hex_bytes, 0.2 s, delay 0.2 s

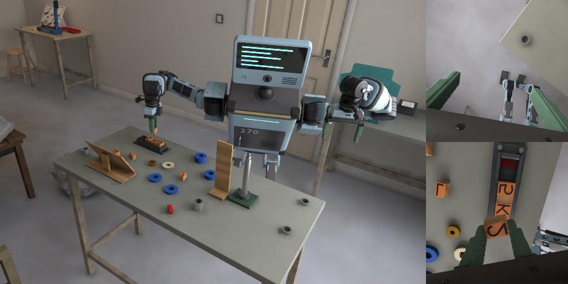R -261 731 1431, 1 100 0, 23 0 97, 33. L 525 571 1103, 1 100 0, -99 1 16, 110. Base. Camera 858, 2 49 87, 100 -5 0

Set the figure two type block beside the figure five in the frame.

9738858CA80E7F6977CD2800800800800800800000800800800
